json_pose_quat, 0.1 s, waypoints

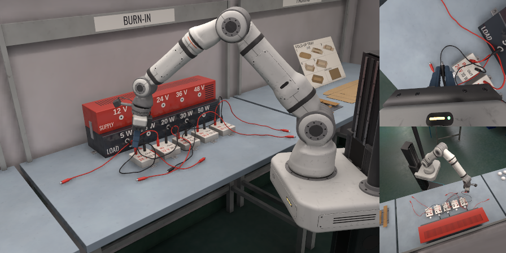R 645 -216 132, 24 -2 -97, 4 -100 3, 11. Base. Camera 547 1021 708, -8 -92 -39, -99 10 -4
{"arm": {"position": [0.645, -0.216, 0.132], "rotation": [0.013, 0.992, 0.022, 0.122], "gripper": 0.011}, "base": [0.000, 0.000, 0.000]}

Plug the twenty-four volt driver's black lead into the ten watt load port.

{"arm": {"position": [0.623, -0.274, 0.142], "rotation": [0.042, 0.983, -0.119, 0.132], "gripper": 0.000}, "base": [0.001, 0.000, 0.000]}
